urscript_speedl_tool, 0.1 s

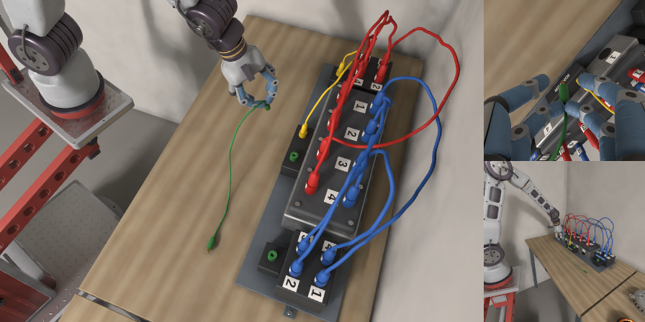R 51 687 611, 42 91 -2, 85 -38 37, 33, tips 18 -25 147, 18 24 147, -18 7 144, -18 -7 143. Base. Camera 852, 0 85 53, 100 -1 0

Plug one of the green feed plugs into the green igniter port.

speedl(in_tool([-0.106, -0.009, 0.074, 0.20, -0.25, -0.62]), a=5)
rq_move(188)
set_thumb([0.000, 0.000, 0.000])
set_index([0.000, 0.000, 0.000])
set_middle([0.000, 0.000, 0.000])
set_ring([0.000, 0.000, 0.000])
set_base([0.000, 0.000, 0.00])
